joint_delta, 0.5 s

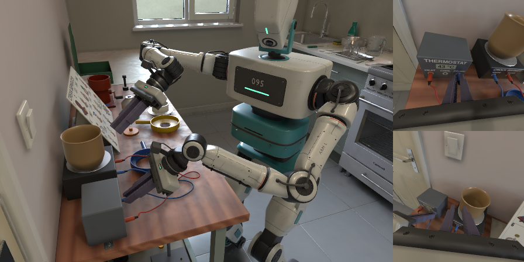R joints 103 53 -92 125 -132 80 80, 569 -207 215, 82 -5 -58, -6 -100 0, 22. L joints 52 8 -50 84 -144 65 39, 624 -82 51, 56 -50 -67, -37 -86 34, 9. Torso joints 299. Base. Camera 911 507 616, -61 -64 -48, -73 68 1

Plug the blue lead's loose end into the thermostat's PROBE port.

L495539515580514547518513
